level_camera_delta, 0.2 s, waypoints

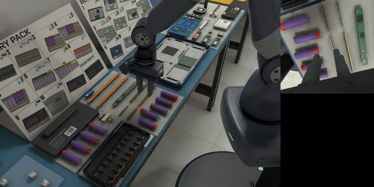R 10 618 688, 0 100 -1, -86 0 52, 28. Camera 687, -1 68 74, 100 1 0

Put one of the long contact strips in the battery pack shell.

R513507548502501500500
